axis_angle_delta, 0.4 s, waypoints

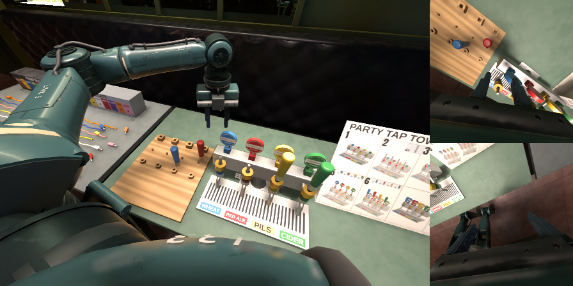R 309 -368 384, 0 0 -100, 0 -100 0, 110. L 465 260 246, 0 0 -100, 55 -83 0, 44. Base. Head 32 45. Camera 99 43 584, 60 37 -71, 52 -85 0

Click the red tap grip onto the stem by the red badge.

right position: 0.0 0.0 0.0
left position: 1.1 7.6 -5.4; rotation: 0.89 -0.34 0.29 0.2
base: 0.0 0.0 0.0
head: -0.1 0.0
